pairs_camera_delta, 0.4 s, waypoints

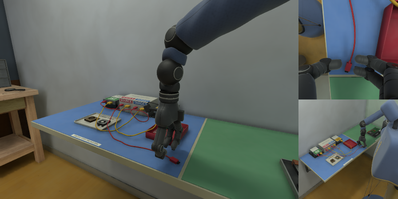R 59 174 510, 0 96 27, 52 -23 82, 27, tips 0 -26 159, 15 24 161, -15 24 160. Base. Camera 332, 2 -97 -26

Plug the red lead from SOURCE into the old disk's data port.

position x=-2 y=+0 z=+1 rotation rx=+0.1 ry=+6.5 rz=+1.7 grip=-1 thumb thumb_x=+0 thumb_y=+0 thumb_z=+0 index index_x=+0 index_y=+0 index_z=+0 middle middle_x=+0 middle_y=+0 middle_z=+0 | base forward=+0 left=+0 turn_left=+0.0
